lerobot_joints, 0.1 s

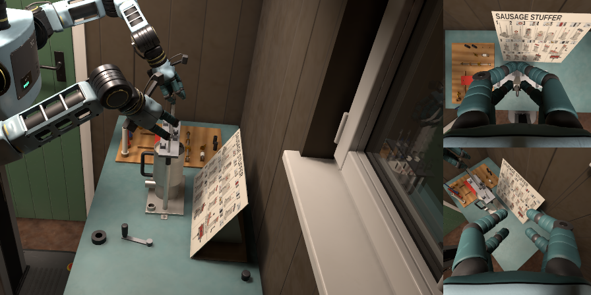R joints 82 74 -57 98 -70 75 -114, 534 -291 1325, 46 54 -71, 76 -64 0, 28, tips 19 -22 131, 19 22 131, -19 22 131, -19 -23 131. L joints 109 28 -102 99 -103 76 -16, 561 70 1213, 50 3 -87, 1 -100 -2, 0, tips 19 6 130, 19 -7 130, -19 -13 131, -19 12 131. Torso joints 858. Base. Camera 571 -1144 1870, 11 82 -57, 99 -4 13
{"right_j1.pos": 82.4, "right_j2.pos": 74.1, "right_j3.pos": -56.7, "right_j4.pos": 98.3, "right_j5.pos": -69.8, "right_j6.pos": 74.9, "right_j7.pos": -114.1, "right_grip.pos": 25, "right_thumb_x.pos": 18.7, "right_thumb_y.pos": -22.2, "right_thumb_z.pos": 130.9, "right_index_x.pos": 18.6, "right_index_y.pos": 22.3, "right_index_z.pos": 130.8, "right_middle_x.pos": -18.6, "right_middle_y.pos": 22.2, "right_middle_z.pos": 130.8, "right_ring_x.pos": -18.6, "right_ring_y.pos": -22.6, "right_ring_z.pos": 130.9, "left_j1.pos": 109.4, "left_j2.pos": 27.7, "left_j3.pos": -102.0, "left_j4.pos": 99.1, "left_j5.pos": -102.7, "left_j6.pos": 76.5, "left_j7.pos": -15.8, "left_grip.pos": 0, "left_thumb_x.pos": 18.5, "left_thumb_y.pos": 6.2, "left_thumb_z.pos": 130.5, "left_index_x.pos": 18.6, "left_index_y.pos": -7.2, "left_index_z.pos": 130.2, "left_middle_x.pos": -18.6, "left_middle_y.pos": -12.5, "left_middle_z.pos": 131.1, "left_ring_x.pos": -18.6, "left_ring_y.pos": 12.3, "left_ring_z.pos": 130.6, "t1.pos": 858.5, "forward.pos": 0.0, "left.pos": 0.0, "turn_left.pos": 0.0}

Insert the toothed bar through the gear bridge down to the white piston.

{"right_j1.pos": 82.4, "right_j2.pos": 74.2, "right_j3.pos": -56.7, "right_j4.pos": 98.3, "right_j5.pos": -69.8, "right_j6.pos": 74.9, "right_j7.pos": -114.1, "right_grip.pos": 26, "right_thumb_x.pos": 18.7, "right_thumb_y.pos": -22.2, "right_thumb_z.pos": 130.9, "right_index_x.pos": 18.6, "right_index_y.pos": 22.4, "right_index_z.pos": 130.7, "right_middle_x.pos": -18.6, "right_middle_y.pos": 22.9, "right_middle_z.pos": 131.0, "right_ring_x.pos": -18.6, "right_ring_y.pos": -22.6, "right_ring_z.pos": 130.9, "left_j1.pos": 108.3, "left_j2.pos": 27.6, "left_j3.pos": -102.9, "left_j4.pos": 99.6, "left_j5.pos": -104.0, "left_j6.pos": 75.6, "left_j7.pos": -14.8, "left_grip.pos": 0, "left_thumb_x.pos": 18.5, "left_thumb_y.pos": 4.8, "left_thumb_z.pos": 130.0, "left_index_x.pos": 18.6, "left_index_y.pos": -4.1, "left_index_z.pos": 128.5, "left_middle_x.pos": -18.6, "left_middle_y.pos": 3.9, "left_middle_z.pos": 123.3, "left_ring_x.pos": -18.6, "left_ring_y.pos": -3.7, "left_ring_z.pos": 123.0, "t1.pos": 858.6, "forward.pos": 0.0, "left.pos": 0.0, "turn_left.pos": 0.0}
